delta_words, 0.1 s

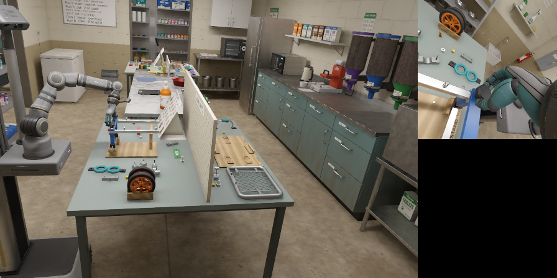R -510 622 1613, 1 100 0, -20 0 -98, 28, tips 12 18 104, 17 59 105, 4 58 104. Base. Camera 831, 3 38 92, 100 -8 0

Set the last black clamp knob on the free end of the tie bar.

R left 1 away 2 cw 9 tipleft 1 close 15t503518496i500489497m500495499 B500500500
